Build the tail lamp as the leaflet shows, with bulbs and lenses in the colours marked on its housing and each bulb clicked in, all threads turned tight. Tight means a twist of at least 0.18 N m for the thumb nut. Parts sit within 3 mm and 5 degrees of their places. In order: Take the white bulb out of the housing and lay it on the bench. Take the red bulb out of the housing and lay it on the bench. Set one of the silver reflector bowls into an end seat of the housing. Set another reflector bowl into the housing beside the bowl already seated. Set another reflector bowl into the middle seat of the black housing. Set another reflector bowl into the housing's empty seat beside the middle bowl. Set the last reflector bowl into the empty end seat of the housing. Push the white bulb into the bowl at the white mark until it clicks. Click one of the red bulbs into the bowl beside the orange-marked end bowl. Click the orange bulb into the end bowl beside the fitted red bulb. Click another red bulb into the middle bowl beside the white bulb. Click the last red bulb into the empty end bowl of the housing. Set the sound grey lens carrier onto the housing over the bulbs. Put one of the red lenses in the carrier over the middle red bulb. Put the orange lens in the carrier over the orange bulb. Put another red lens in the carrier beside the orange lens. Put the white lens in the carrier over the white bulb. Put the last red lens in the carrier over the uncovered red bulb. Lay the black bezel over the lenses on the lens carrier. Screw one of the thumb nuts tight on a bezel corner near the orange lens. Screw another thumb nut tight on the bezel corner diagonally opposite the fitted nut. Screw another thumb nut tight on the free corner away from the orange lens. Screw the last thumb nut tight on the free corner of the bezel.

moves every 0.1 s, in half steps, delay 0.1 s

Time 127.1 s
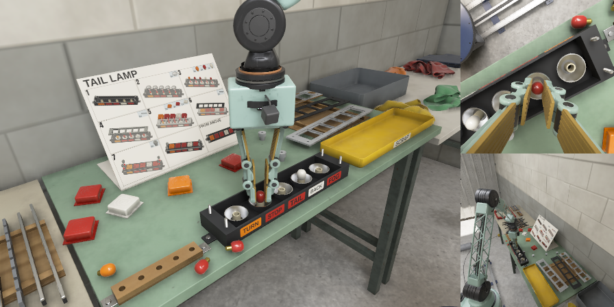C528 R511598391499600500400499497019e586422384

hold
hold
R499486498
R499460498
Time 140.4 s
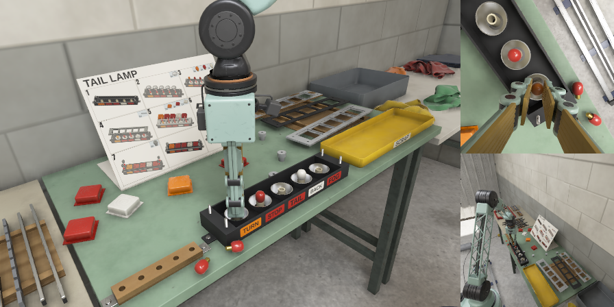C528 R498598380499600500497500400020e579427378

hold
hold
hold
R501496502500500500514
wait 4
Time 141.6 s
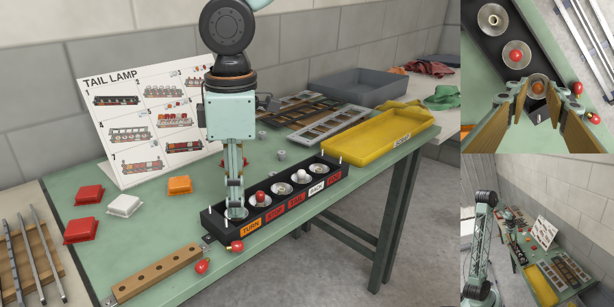C528 R498595380500600500496500400034e581426378

R491446482500484487500
R487464472500476480503
R483484468502472476500
R483498468503470475505
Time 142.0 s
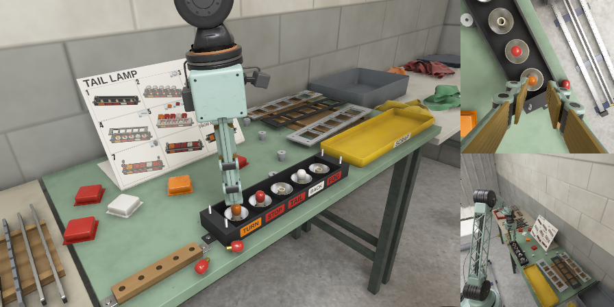C528 R496586376511599502511500401037e578427375

R482502466503470475500
R482502466506470475500
R482504466507470477500
R483504465507470477504
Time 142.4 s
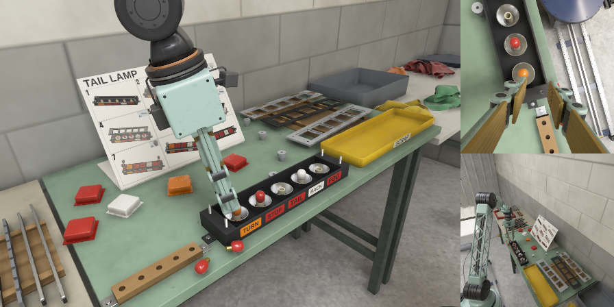C528 R492586369526596510532501405039e566437368

R483502468509470476500
R482502466510470477500
R482504466512468479500
R485502466514468479503
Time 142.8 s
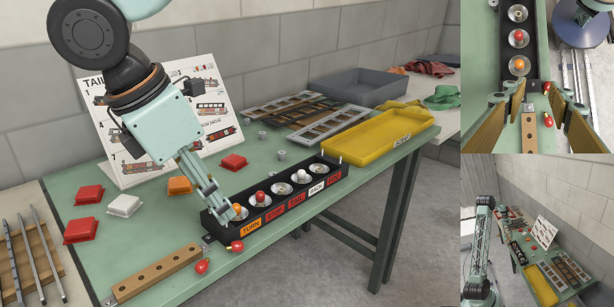C528 R489586362537590523552500415043e556447358

R483504468516468481500
R482502466517470480500
R482502466518470481500
R482504466518468481504
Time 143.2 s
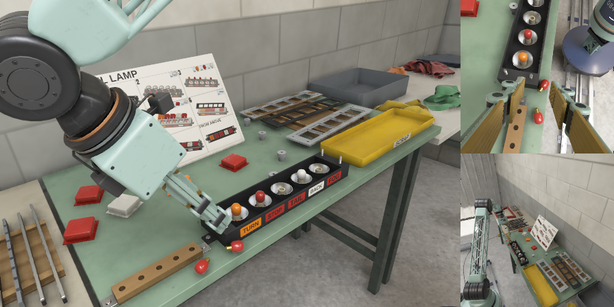C528 R485586355542581540569500428046e549458345

R485502466520468483500
R483508468521468484500
R482514466522470486500
R484530472519474488500
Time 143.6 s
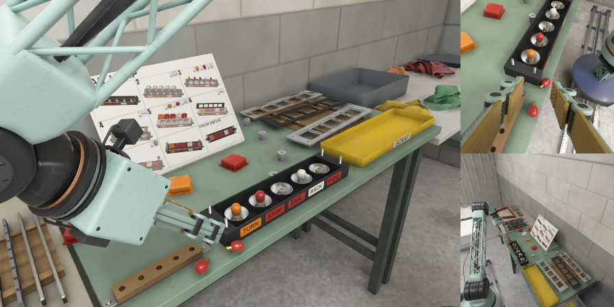C528 R482587348540570559583500445050e545468332

R488548481514480492500
R496546491509488496500
R499526496
hold
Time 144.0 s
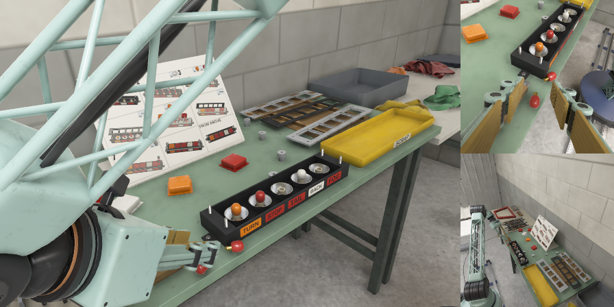C528 R480594345537563568588500452050e542476324

R500500500
hold
hold
R499520498500500500477
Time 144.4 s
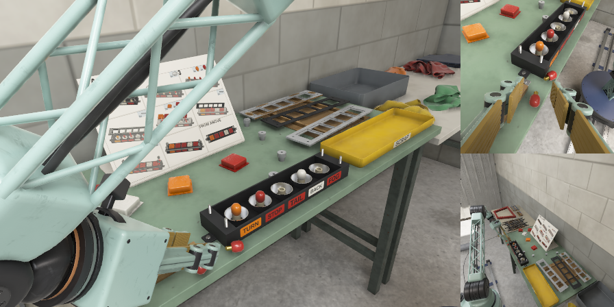C528 R480594345536564568588500453050e542476324

R499540498
R499550498
R502542499
R499528498498500501500
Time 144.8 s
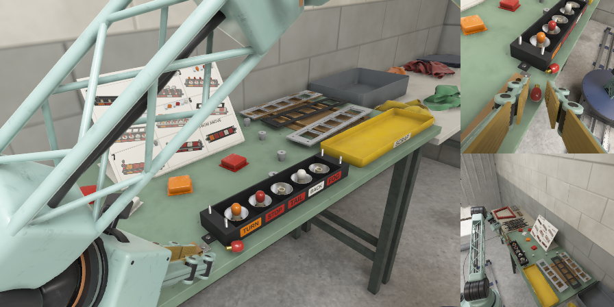C528 R480603345537564568588500452027e539481323

R500516500
R500504500
hold
hold
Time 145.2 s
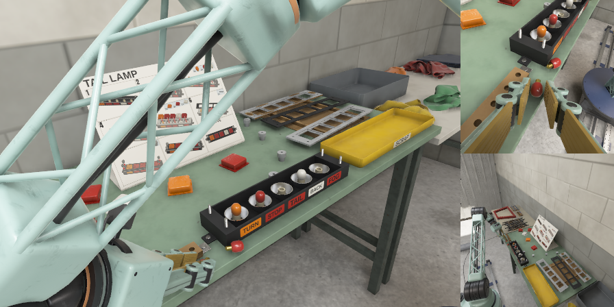C528 R480605345536564568588500452027e539482323

R500500500500500500488
hold
hold
hold
hold
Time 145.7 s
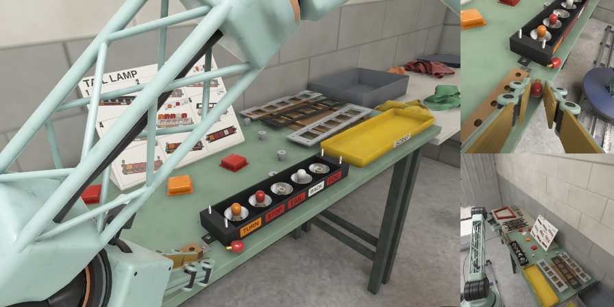C528 R480605345536564568588500452021e539482323

hold
R500500500500500500494
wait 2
R501474502
R502446503498500501500
R506422508494500505500
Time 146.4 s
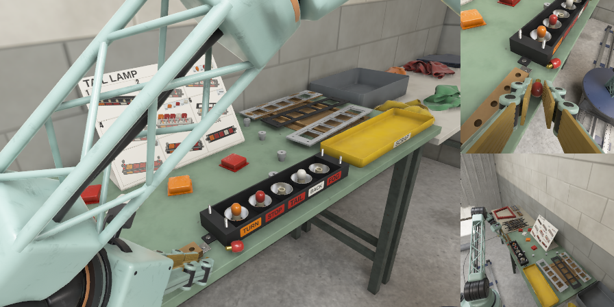C528 R480600345536564568588500453020e540479324

R512420516488500507500
R521428527482498509500
R528444537476496511500
R533464543471496515500
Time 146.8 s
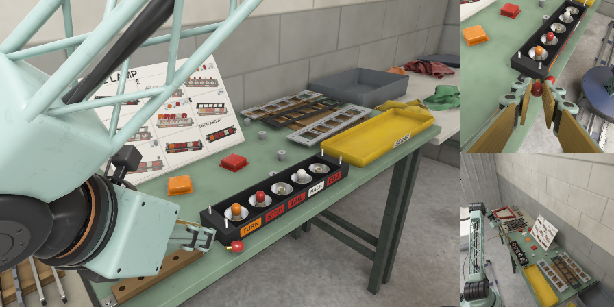C528 R483587349531572562589501454020e552459333

R536480548466496515500
R537492549465494517500
R537498549464494515500
R537498549462494516500
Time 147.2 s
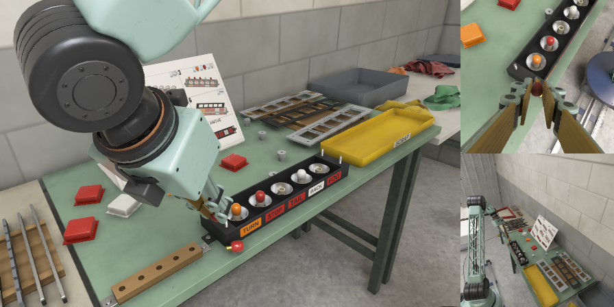C528 R492583361519588543591501459020e568438348

R537498552462496516500
R539496551464496515500
R539498551464494515500
R539500551462494513500
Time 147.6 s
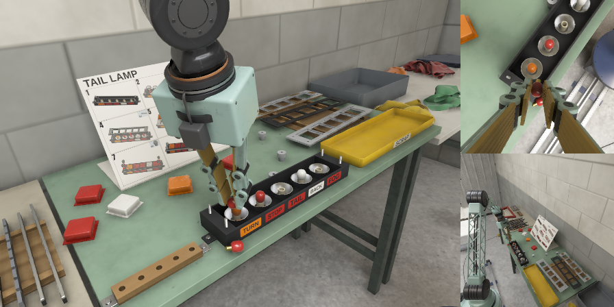C528 R499583370508597522592501462020e583424365

R539500551462494513500
R539500551464494512500
R539498551464494512500
R539498551466494511500
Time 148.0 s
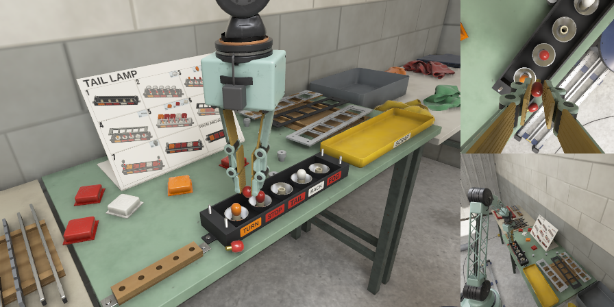C528 R507583380498600496594501466020e595417381

R539500551466494511500
R537500549464494509500
R537500549463492511500
R537500549463492511500
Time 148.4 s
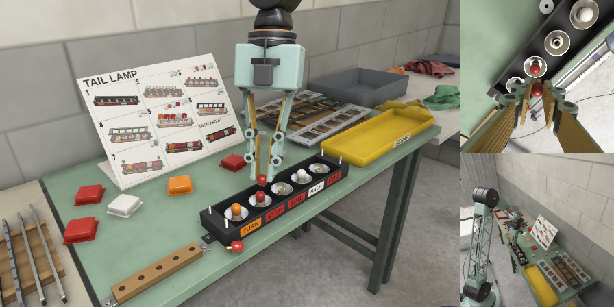C528 R515583391490595471595501470020e600416397

R539502551464492509500
R539512551463492508500
R536526548463492508500
R526544538472494506500
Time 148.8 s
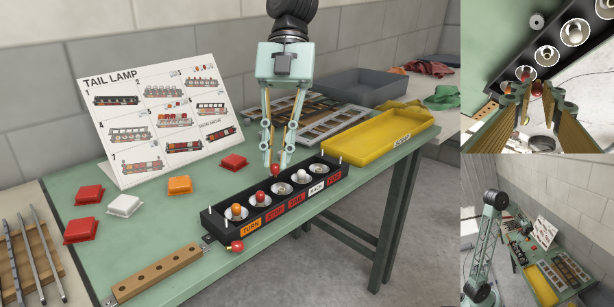C528 R523585403485582444597501475020e598422416

R517554522482496503500
R507542510
R504518502
R502502499
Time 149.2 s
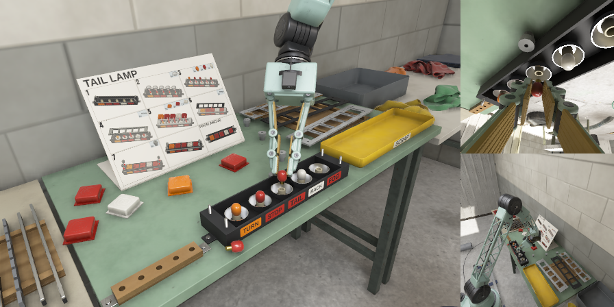C528 R526593406485576437597500477020e591429426

hold
R500500500500500500500
R500506500
R500514500497500500500
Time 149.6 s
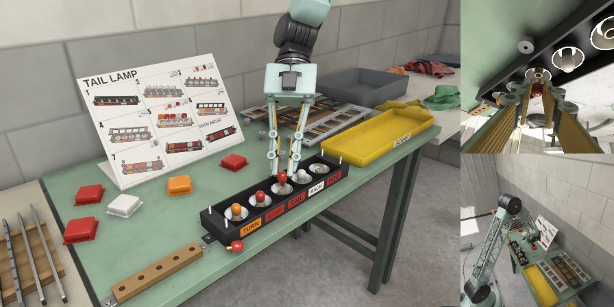C528 R526593406485577438597500477020e591428425

R500518500
R500516500498500501500
R500510500
R500510500
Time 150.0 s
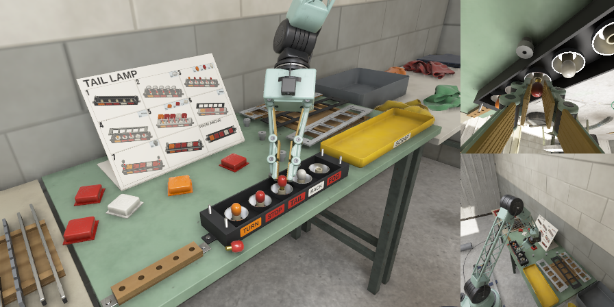C528 R526597406485576437597500477020e589431428

hold
hold
R501500502
hold
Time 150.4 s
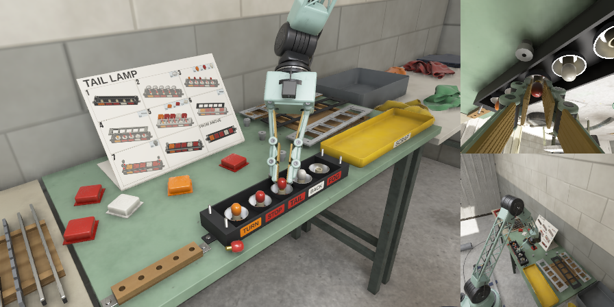C528 R525598406484576437597501476020e589431428

R500502500500500500510
R500500500500500500509
R500500500
hold
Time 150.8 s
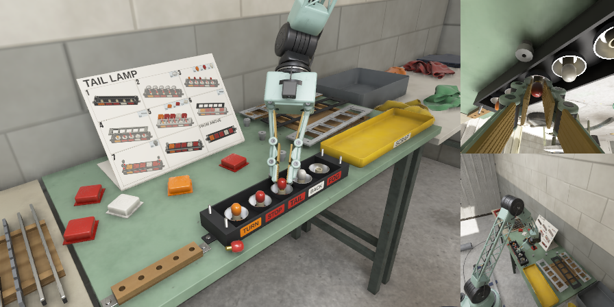C528 R525598406484576437597501476027e589431428

R500500500502500499500
R500500497512500496500
R500498493527500492500
R499496488537500489500
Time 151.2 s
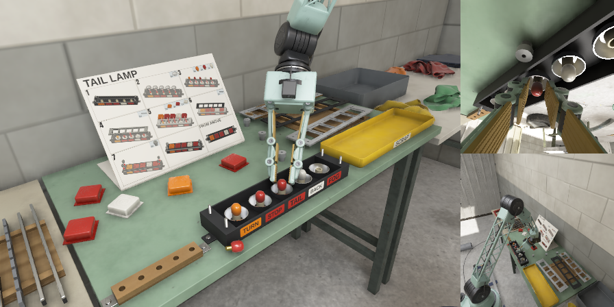C528 R526598406485579441597500476029e590428423

R498498491540500490500
R497500492541500491500
R497500492541500491500
R497500490542500489500
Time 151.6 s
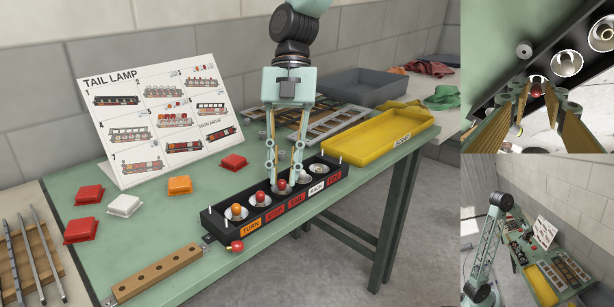C528 R525598404491593464597500476029e594421406

R497500490542500489500
R497502490540500490500
R497502490538500491500
R497502492528500494500
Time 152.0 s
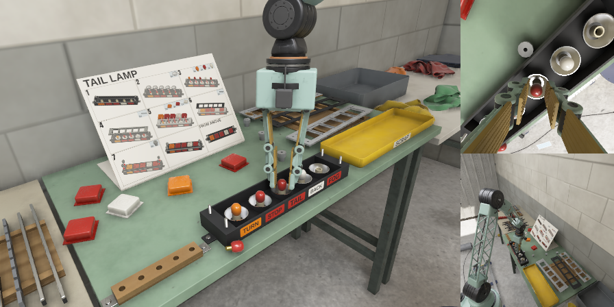C528 R525598402499600494597500476029e594419392

hold
hold
R500500500500500500483
hold
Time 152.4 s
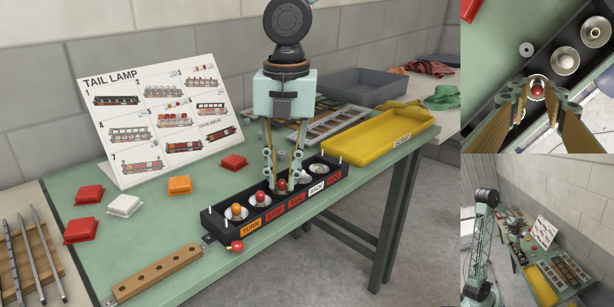C528 R524598402500600500597500476029e594419389

hold
hold
hold
hold
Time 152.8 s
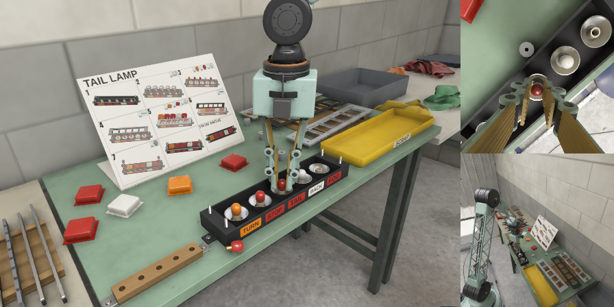C528 R524598402499600500597501476020e594419389

R500500500500500500490
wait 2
R500506500
R500510500
R500516500
R500522500
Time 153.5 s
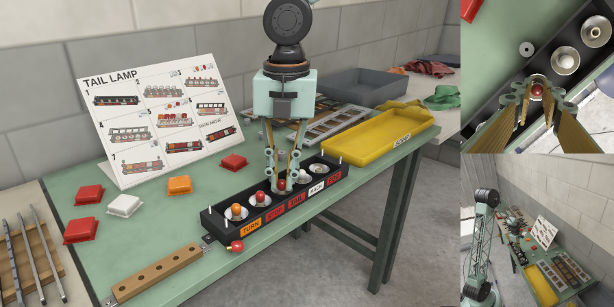C528 R524598402499600500597501476020e594419389

R500524500
R500528500
hold
hold
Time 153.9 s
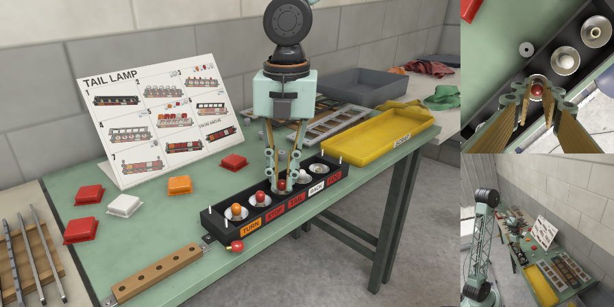C528 R524598402499600500597501476020e593419389

hold
R500516500
R500506500
R500500500
R500498500
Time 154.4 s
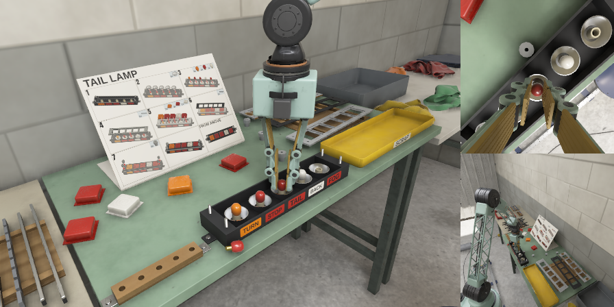C528 R524598402499600500597500476020e594419389

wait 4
R500496500
hold
hold
R500494500500500500514
hold
hold
hold
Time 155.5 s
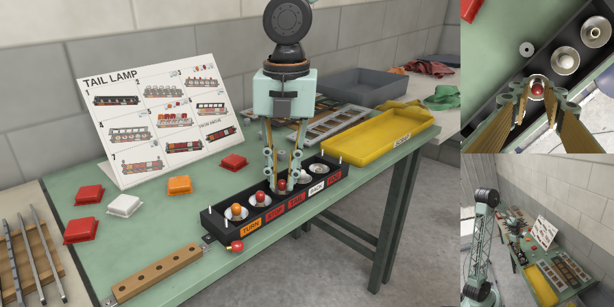C528 R524597402499600500597501476034e594418389

R500490497
R500466497
R492448486500498500504
R477446467500494500500
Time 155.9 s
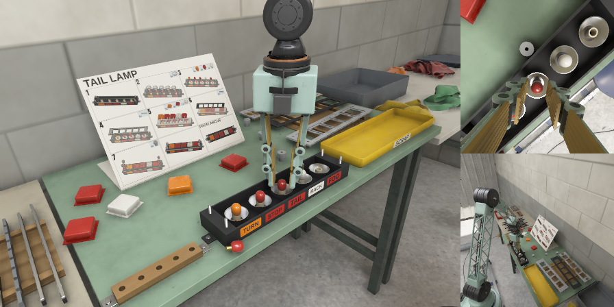C528 R524593401499600500597501476034e599416388

R461460445502490499510
R450480427500488497500
R444496417499486498505
R443502415497486500500
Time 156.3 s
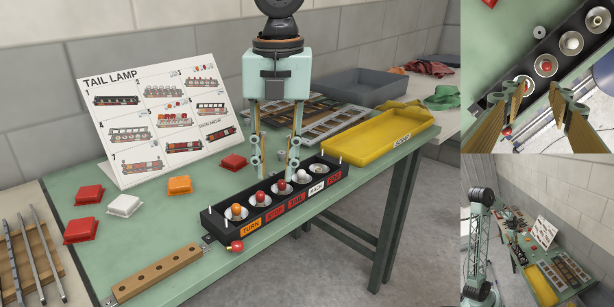C528 R516586389500600501599500483047e597416380

R443502415498486501506
R443502415498486501500
R443508415497486502505
R444514417497488502500
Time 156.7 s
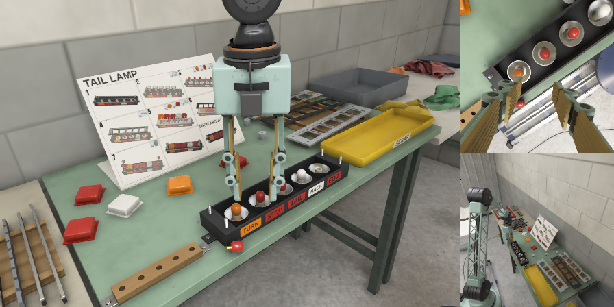C528 R505586371501600502600499493058e589421372

R452528431497490502500
R468542454497492502500
R486540478
hold
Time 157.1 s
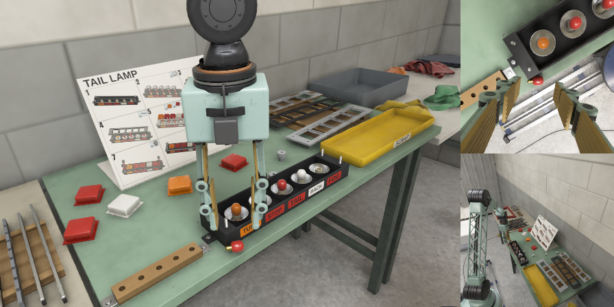C528 R497592359501600502600499500061e580426366

hold
hold
hold
R500502500
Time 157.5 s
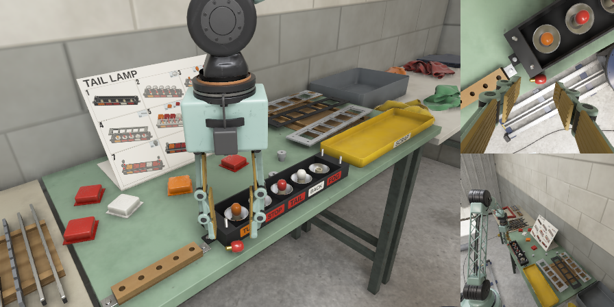C528 R496593359500600500600500500061e581426367

hold
R500504500
hold
hold
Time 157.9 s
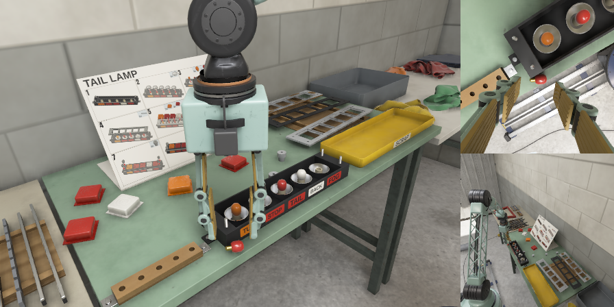C528 R496594359500600500600500500061e580426367

R500500500
hold
R500502500500498500496
R500504503500494500500
R501506504500490500490
R501508504500488500500
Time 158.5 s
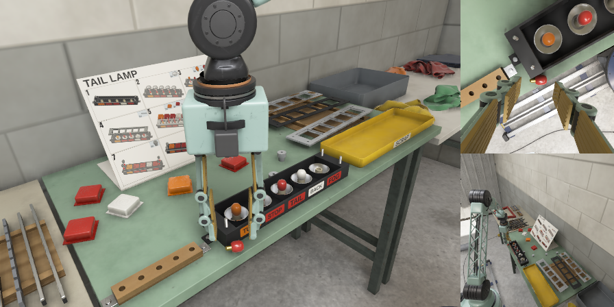C528 R496595359500600500600500505051e580427367

R501510504500486500494
R499510506500484500500
R499510506500486500500
R501514504500490500500
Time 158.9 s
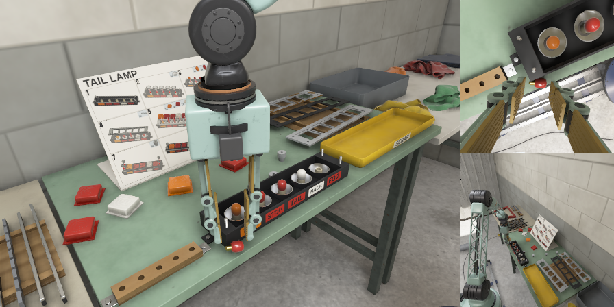C528 R496597360500600500599500514045e579427367

R500520503500494500500
R498524501
R500524500
R500526500
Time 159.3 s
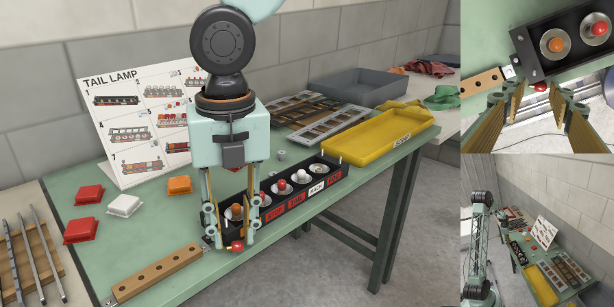C528 R496601360500600500599500517045e576429367

R500522500
R500516500
R503510500
hold
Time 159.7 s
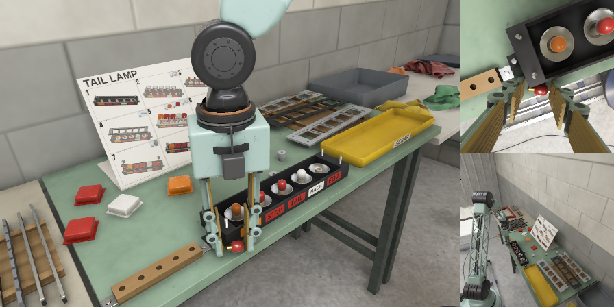C528 R497605360500600500599500517045e574431367

R500502500
hold
R500500500500500500485
R500500500
hold
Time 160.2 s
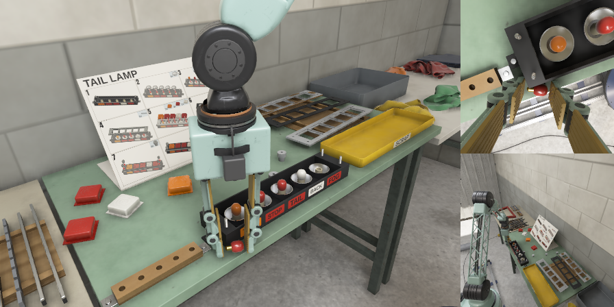C528 R497605360500600500599500517038e573431367

hold
hold
hold
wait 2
R502478499
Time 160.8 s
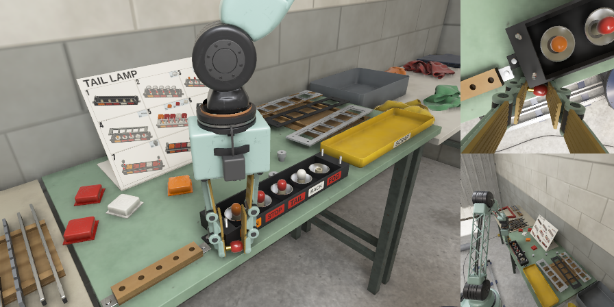C528 R496605360499600500599501517035e574431367

R500456497
R502434499
R501432504500498500500
R500424520499492498500
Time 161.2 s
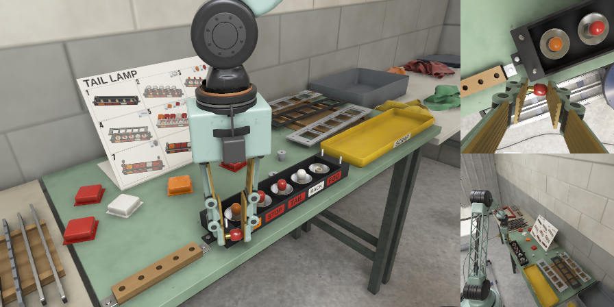C528 R497594360499600500598501517035e581426368

R497424540500484497500
R495448566500474497500
R494476585502466499500
R495496599500460500500
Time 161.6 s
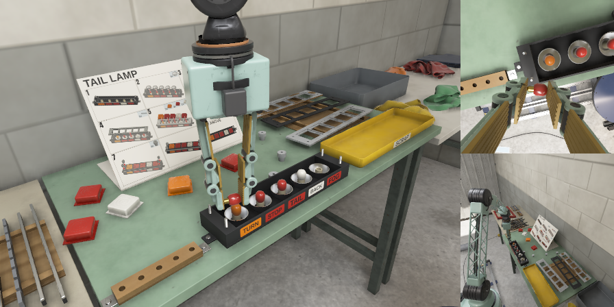C528 R496582373500600500594500534035e586422374

R496498601500460500500
R496500601503462500500
R496504598506462501500
R495516596506462501500
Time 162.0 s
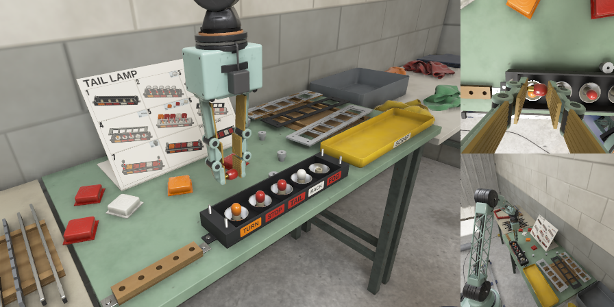C528 R495582393500600498580501560035e586423385

R494534592503462500500
R494566572503470500500
R497590550503480500500
R498588524
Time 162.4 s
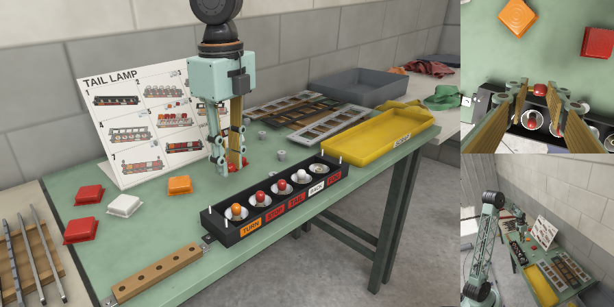C528 R494594408501600498566501576035e578429394

R500568507504498502500
R502542499
R502528499
R500512500
